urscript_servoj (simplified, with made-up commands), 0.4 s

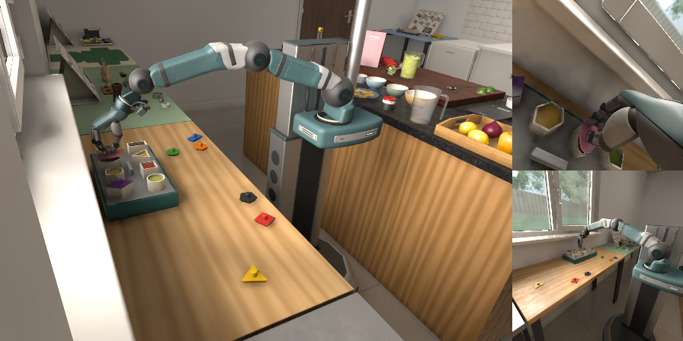R joints 101 62 45 35 1, -72 -775 123, 0 -2 -100, -20 -98 2, 8, tips 15 34 124, 24 56 125, 6 58 126. Torso joints 635. Base. Camera 1041 -907 643, -75 45 -48, 49 87 5
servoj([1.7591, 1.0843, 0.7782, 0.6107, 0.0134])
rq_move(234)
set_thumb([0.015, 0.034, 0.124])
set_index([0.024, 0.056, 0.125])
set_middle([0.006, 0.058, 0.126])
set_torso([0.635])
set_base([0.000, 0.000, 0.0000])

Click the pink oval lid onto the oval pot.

servoj([1.7661, 1.1038, 0.7571, 0.6131, 0.0105])
rq_move(255)
set_thumb([0.014, 0.041, 0.122])
set_index([0.023, 0.053, 0.124])
set_middle([0.007, 0.054, 0.124])
set_base([0.000, 0.000, -0.0006])
